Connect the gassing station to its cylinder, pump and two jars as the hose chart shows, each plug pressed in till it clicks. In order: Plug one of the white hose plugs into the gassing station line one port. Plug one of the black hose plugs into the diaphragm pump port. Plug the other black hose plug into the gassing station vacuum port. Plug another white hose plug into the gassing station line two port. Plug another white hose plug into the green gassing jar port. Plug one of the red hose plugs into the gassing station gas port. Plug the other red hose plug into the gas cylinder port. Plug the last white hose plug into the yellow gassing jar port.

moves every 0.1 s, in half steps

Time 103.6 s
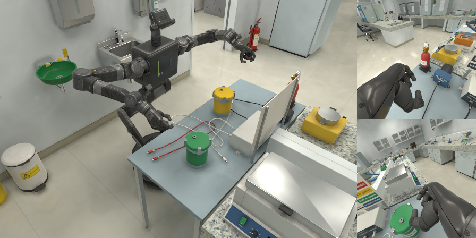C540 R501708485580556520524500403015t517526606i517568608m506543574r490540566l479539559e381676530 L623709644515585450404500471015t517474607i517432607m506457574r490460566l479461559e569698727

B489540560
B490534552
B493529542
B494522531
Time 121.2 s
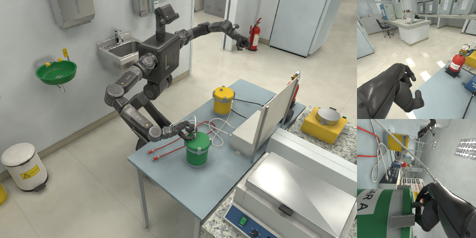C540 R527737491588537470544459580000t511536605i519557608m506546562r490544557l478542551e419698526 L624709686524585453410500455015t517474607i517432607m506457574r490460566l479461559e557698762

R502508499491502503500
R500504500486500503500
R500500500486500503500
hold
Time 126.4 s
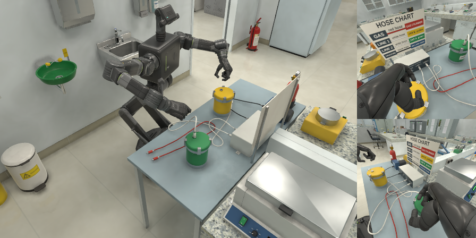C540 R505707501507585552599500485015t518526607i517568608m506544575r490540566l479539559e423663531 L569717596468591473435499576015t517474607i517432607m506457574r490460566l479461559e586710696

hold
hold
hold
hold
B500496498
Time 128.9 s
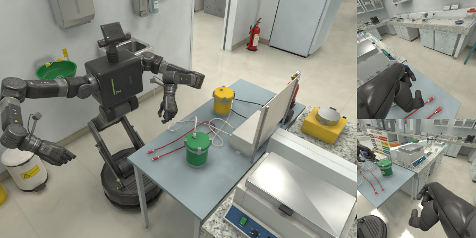C540 R386707430525585546588500452015t518526607i517568608m506544575r490540566l479539559e321663488 L479716496460591486465499594015t517474607i517432607m506457574r490460566l479461559e531710587

B499485492
B500493497
hold
hold
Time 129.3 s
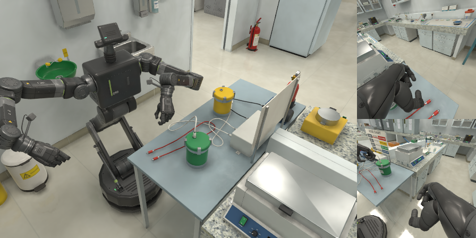C540 R383707429526585546587500451015t518526607i517568608m506544575r490540566l479539559e316663486 L477716494460591486466499594015t517474607i517432607m506457574r490460566l479461559e528710583

hold
hold
hold
hold
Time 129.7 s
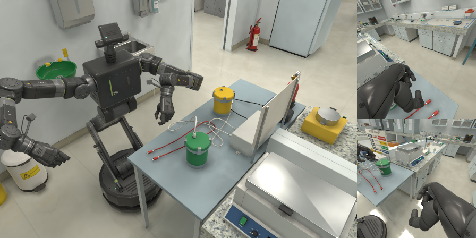C540 R383707429526585546587500451015t518526607i517568608m506544575r490540566l479539559e316663486 L477716494460591486466499594015t517474607i517432607m506457574r490460566l479461559e528710582

L501498504
hold
hold
hold
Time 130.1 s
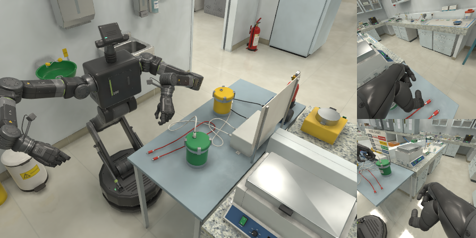C540 R383707429526585546587500451015t518526607i517568608m506544575r490540566l479539559e316663486 L477716494460591486466499594015t517474607i517432607m506457574r490460566l479461559e528710582

L501518502
L501542502
L501568502
L501584502
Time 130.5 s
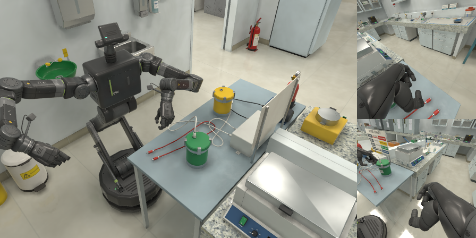C540 R383707429526585546587500451015t518526607i517568608m506544575r490540566l479539559e316663486 L477726494460591486466499594015t517474607i517432607m506457574r490460566l479461559e527715584

L501596504
L500602504
L499604503
L499604503
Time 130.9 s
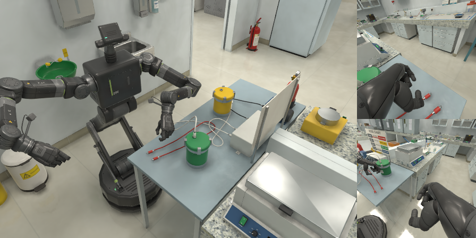C540 R383707429526585546587500451015t518526607i517568608m506544575r490540566l479539559e316663486 L477747494460591486466499594015t517474607i517432607m506457574r490460566l479461559e525726590

L501600502e486544526
L501598502e486540525
L501586502497498499500e485536518
L499572503
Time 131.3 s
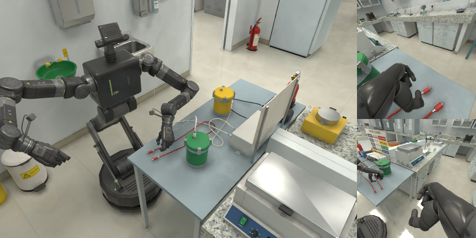C540 R383707429526585546587500451015t518526607i517568608m506544575r490540566l479539559e316663486 L476766494460591486466500594015t517474607i517432607m506457574r490460566l479461559e522735595

L501556502
L501540502
L501522502
hold
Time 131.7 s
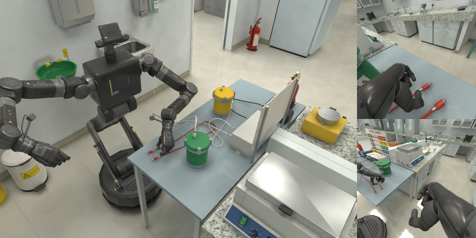C540 R383707429526585546587500451015t518526607i517568608m506544575r490540566l479539559e316663486 L477773494461591485466500594015t517474607i517432607m506457574r490460566l479461559e521739597

hold
hold
L493510498
L485522493
L479534491501502502500
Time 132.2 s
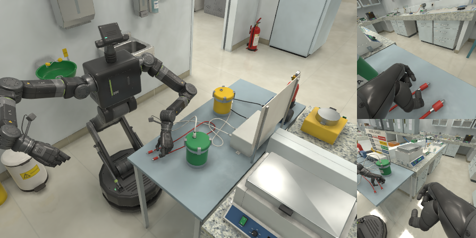C540 R383707429526585546587500451015t518526607i517568608m506544575r490540566l479539559e316663486 L474776493460591485466500594015t517474607i517432607m506457574r490460566l479461559e519740596

L481536490
L485536493
L490532495
L493526498
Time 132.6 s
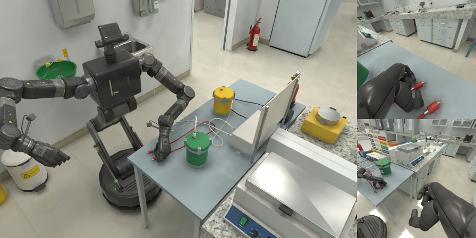C540 R383707429526585546587500451015t518526607i517568608m506544575r490540566l479539559e316663486 L471784491460590486467500594015t517474607i517432607m506457574r490460566l479461559e516744594

L496518500t500497500i500502500
L501510502t500495500i500505500
L501506502
Lt500497500i500505500
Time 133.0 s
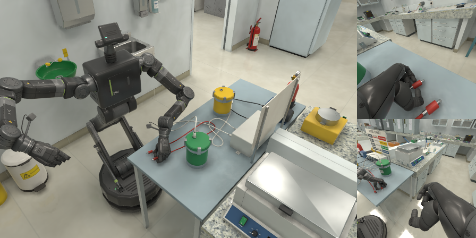C540 R383707429526585546587500451015t518526607i517568608m506544575r490540566l479539559e316663486 L471785491460590486466500594009t518470606i518436608m506457574r490460566l479461559e515745594

Li501505500
Lt500498500i501505500
Lt500498500i501505500
Li500502500
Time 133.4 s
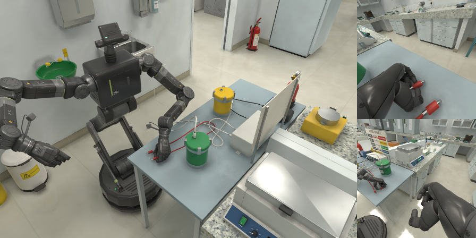C540 R383707429526585546587500451015t518526607i517568608m506544575r490540566l479539559e316663486 L471785491460590486466500594005t518469606i519441608m506457574r490460566l479461559e515745594

Lt500494497i501506496m500500499r500500499l500499499
Lt501485493i502513492m500500497r500500497l501500497
Lt502480489i504518488l501500497
Lm500500497r500500497l501499497
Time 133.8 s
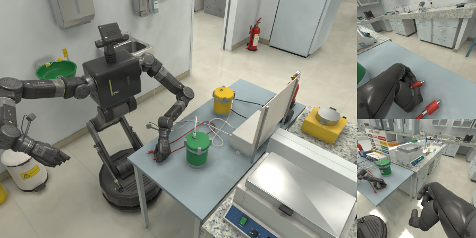C540 R383707429526585546587500451015t518526607i517568608m506544575r490540566l479539559e316663486 L471786491460590486466500594001t518466604i519442606m507456571r490460563l479461557e515745594

Lt502480490i504519489m500500497r500500497l501499497
Lm500500497r500500497
L503490508i504519488m500500497r500500497l500500498
L506468515t503481489m500500497r500500497l500500498
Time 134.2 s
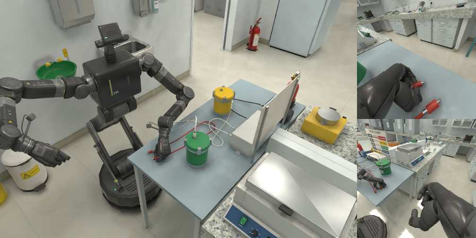C540 R383707429526585546587500451015t518526607i517568608m506544575r490540566l479539559e316663486 L471785492460590486466500594001t517465605i519442608m507456567r490460560l479460554e515745594

L511444530t503483490i504518488m500500497l500500498
L518426553t502487493i503515491m500500497r500499497l500499498e537462536
L525424574500496500500t502491496i502511494m500500497l500499498
L530426587500492500500t502490495m500499498
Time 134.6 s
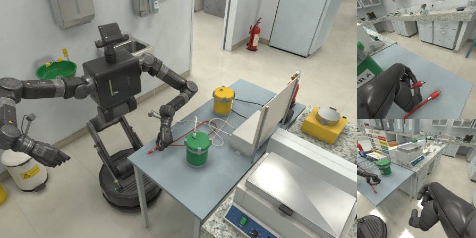C540 R383707429526585546587500451015t518526607i517568608m506544575r490540566l479539559e316663486 L475771503460591485465500593001t518466606i518442608m507456563r490459557l479459551e521739602

L535436594502484499500t502488494i503514492r499499499l500499499
L540442596502476499500t502486492i504516490m500499499
L544448597502472499500t502484491i504517488r500498499
L549454597502472499500t502482489i504519486
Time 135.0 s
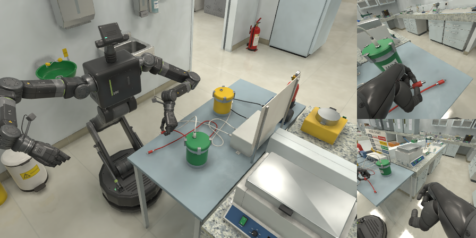C540 R383707429526585546587500451015t518526607i517568608m506544575r490540566l479539559e316663486 L483759522464591479450500586001t518466605i518442608m507455562r490458556l478458550e526732619

L556456594502474499500t503481489i505520486r500499500e513436604
L565460589502478499500e507420611
L576464585502480499500
L585472580502480499500
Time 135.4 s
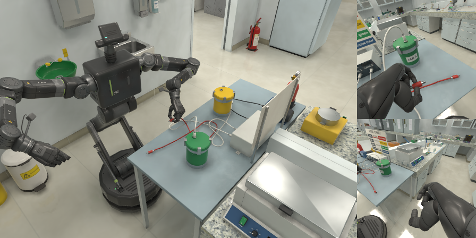C540 R383707429526585546587500451015t518526607i517568608m506544575r490540566l479539559e316663486 L496752539469591474437500577001t518466605i518443608m507455562r490457556l478458550e527717641

L590480569502478499500t503484492i504516489r500499499
L588488559502472499500t502489494i503512492m500499499
L578494544502466499500t501492496i502509494
L563498532502462499500
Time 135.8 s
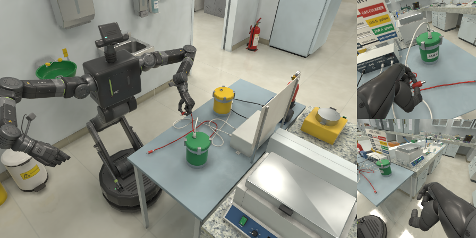C540 R383707429526585546587500451015t518526607i517568608m506544575r490540566l479539559e316663486 L513750550475592469422500563002t518466606i518442608m507454561r490456555l478458550e522702658

L549500522502460499500i502510494m500501501
L540502517502460499500
L538504516504458499500
L535504513504458499500
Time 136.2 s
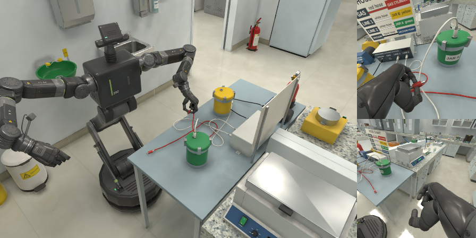C540 R383707429526585546587500451015t518526607i517568608m506544575r490540566l479539559e316663486 L521750554485592465408499538002t518466606i518442608m507455562r490456555l478458550e521701659

L534502511504460499500i502511494
L534502511502460499500i502510494
L536504510502460499500
L536506510504458499500
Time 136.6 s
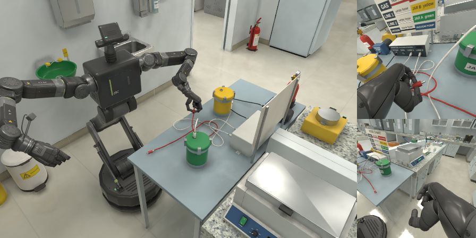C540 R383707429526585546587500451015t518526607i517568608m506544575r490540566l479539559e316663486 L528751556495593463401499511002t518466606i518442608m507455562r490456555l478458550e523706654

L535506508504458499500
L537506508504458499500t502491496i503511493
L543508506504460499500t502492497i502511494e513524461
L546508504504460500500i501510494e512526464
